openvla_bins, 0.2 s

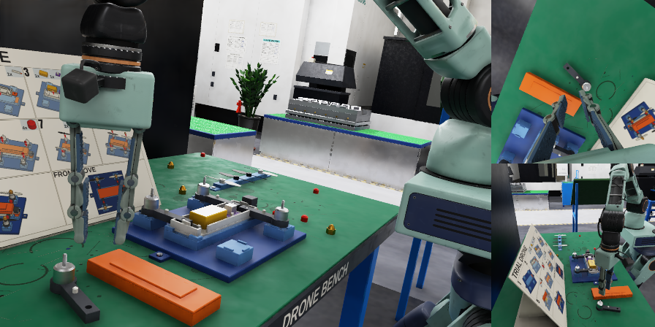R -172 71 537, -13 97 21, -97 -8 -23, 31. Base. Camera 287, 13 -97 -21

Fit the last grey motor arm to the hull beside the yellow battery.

123 133 114 134 80 117 58 128 128 128
